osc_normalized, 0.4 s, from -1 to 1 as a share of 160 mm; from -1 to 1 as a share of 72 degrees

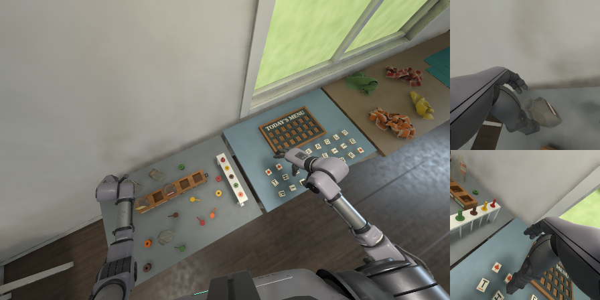R 350 -330 1092, 0 0 -100, 91 42 0, 96, tips 15 -12 123, 26 105 124, 5 106 125, -16 106 122, -40 102 103. L 459 523 940, 0 0 -100, -66 -75 0, 72, tips 15 -3 124, 24 -91 126, 5 -90 126, -11 -40 66, -27 -38 60. Base. Camera 215 -11 1789, 35 -7 -93, -20 -98 0

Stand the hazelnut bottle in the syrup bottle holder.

[0.000, 0.000, 0.000, 0.000, 0.000, 0.000, -1.00, 0.000, 0.000, 0.000, 0.000, 0.000, 0.000, 0.000, 0.000, 0.000, 0.000, 0.000, 0.000, 0.000, 0.000, 0.000, -0.001, 0.001, -0.310, -0.001, 0.001, -0.006, -0.25, 0.001, -0.032, 0.000, -0.004, 0.038, 0.000, 0.000, 0.046, 0.000, 0.000, 0.000, 0.000, 0.000, 0.000, 0.000, 0.000, 0.000, 0.000]
